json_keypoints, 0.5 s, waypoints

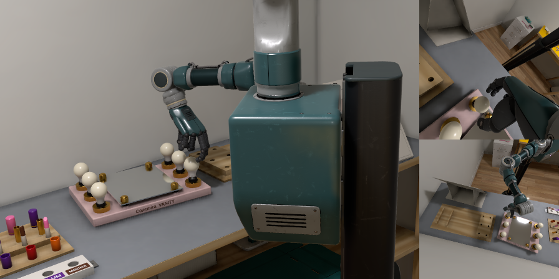R 384 -573 133, 21 -12 -97, -86 45 -24, 60, tips 15 10 125, 24 85 125, 7 84 126, -10 41 66, -21 39 59. Base. Camera -60 856 677, 25 -91 -32, -97 -24 -7
{"arm": {"points": [358.1, -558.8, 249.3, 418.0, -590.8, 142.7, 349.6, -554.8, 123.2], "thumb": [15.1, 9.7, 124.7], "index": [24.2, 84.6, 125.4], "middle": [6.7, 84.2, 125.7], "ring": [-9.9, 40.6, 66.2], "little": [-21.2, 39.5, 59.5]}, "base": [0.0, 0.0, 0.000]}

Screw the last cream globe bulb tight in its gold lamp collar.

{"arm": {"points": [358.4, -558.7, 213.7, 418.3, -590.8, 107.0, 349.9, -554.7, 87.6], "thumb": [15.2, 9.4, 124.7], "index": [24.1, 84.3, 126.1], "middle": [6.7, 84.4, 125.7], "little": [-20.9, 39.5, 59.6]}, "base": [0.0, 0.1, 0.000]}
